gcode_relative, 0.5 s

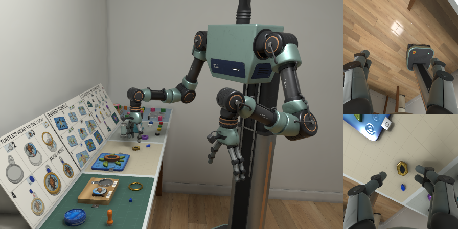R 413 -360 72, 0 -1 -100, 11 -99 1, 61, tips 0 -40 145, 12 39 147, -12 38 147. L 408 344 187, 0 0 -100, 0 -100 0, 126, tips 0 75 145, 12 -74 147, -12 -74 147. Base. Camera 1060 1041 615, -51 -82 -26, -85 52 4

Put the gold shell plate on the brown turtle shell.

T1 G91 G1 X-10.8 Y-5.3 Z-16.0 A-0.1 B-0.2 C6.2 S61.8
T2 G91 G1 X0.2 Y-0.3 Z0.0
